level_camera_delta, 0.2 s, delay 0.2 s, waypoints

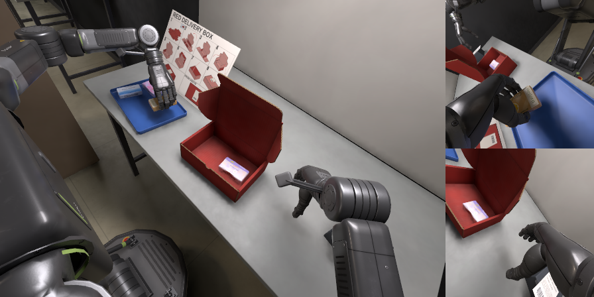R 247 472 240, 0 100 0, 28 1 96, 84, tips 15 -3 124, 21 96 125, 4 96 125, -12 96 121, -28 97 106. L -183 550 653, 0 100 0, -48 0 88, 47, tips 15 -16 124, 21 -79 125, 4 -78 125, -12 -74 121, -27 -75 109. Base. Camera 635, 9 78 62, 99 -11 0

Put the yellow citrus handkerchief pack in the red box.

R500500499500499500499t500501500i500499500m500499500r500500500l500500500 L502499496500496500499t500498500i500501500m500500500r500502500l500500500 B500500500
